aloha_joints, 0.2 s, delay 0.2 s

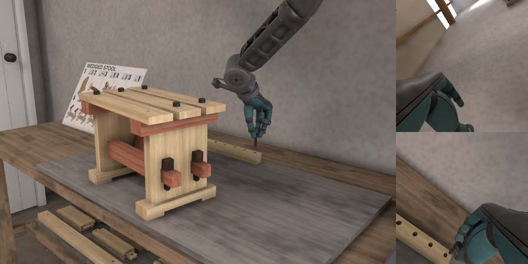R joints -24 38 -38 90 -30 -58 113, 215 -355 111, -5 -4 -100, 70 -71 0, 6, tips 16 35 124, 24 59 125, 6 54 124, -10 43 56. L joints 120 14 -95 110 -33 -27 84, 391 -264 987, 69 -72 1, 64 61 -47, 22, tips 16 -21 124, 15 -72 125, 7 -43 74, -10 -40 66. Torso joints 726. Base. Camera -875 -135 422, 96 -4 -27, -4 -100 0
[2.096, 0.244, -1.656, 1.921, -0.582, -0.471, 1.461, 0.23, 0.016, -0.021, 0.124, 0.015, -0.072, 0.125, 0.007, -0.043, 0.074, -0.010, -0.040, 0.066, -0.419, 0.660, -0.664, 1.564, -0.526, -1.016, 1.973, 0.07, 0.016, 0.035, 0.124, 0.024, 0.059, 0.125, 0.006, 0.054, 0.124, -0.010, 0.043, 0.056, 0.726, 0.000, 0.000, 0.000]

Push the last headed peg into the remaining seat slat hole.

[2.097, 0.244, -1.657, 1.921, -0.582, -0.472, 1.461, 0.23, 0.016, -0.021, 0.124, 0.015, -0.072, 0.125, 0.007, -0.043, 0.074, -0.010, -0.040, 0.066, -0.428, 0.667, -0.661, 1.581, -0.524, -1.023, 1.971, 0.00, 0.016, 0.046, 0.120, 0.022, 0.052, 0.123, 0.005, 0.049, 0.122, -0.010, 0.042, 0.056, 0.726, 0.000, 0.000, 0.000]
